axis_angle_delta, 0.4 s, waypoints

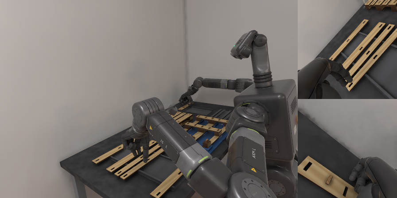R 673 -416 6, 0 0 -100, 100 1 0, 26, tips 16 18 107, 16 76 107, 6 43 74, -10 40 66, -21 39 59. L 336 452 129, 0 0 -100, -96 29 0, 41, tips 15 -19 125, 24 -75 126, 6 -75 126, -10 -40 66, -21 -39 60. Base. Camera -112 874 502, 65 -71 -27, -75 -66 -8

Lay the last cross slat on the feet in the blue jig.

right position: 0.9 0.0 -0.7; rotation: 0.45 -0.89 -0.03 0.1; gripper: 2.6; thumb: 0.0 0.0 0.0; index: 0.0 0.0 0.0; middle: 0.0 0.0 0.0; ring: 0.0 0.1 -0.1; little: 0.0 0.1 -0.1
left position: 0.0 0.0 0.0; gripper: 4.1; thumb: 0.0 0.0 0.0; index: 0.0 0.0 0.0; middle: 0.0 0.0 0.0; ring: 0.0 0.0 0.0; little: 0.0 0.0 0.0
base: 0.0 0.0 0.0
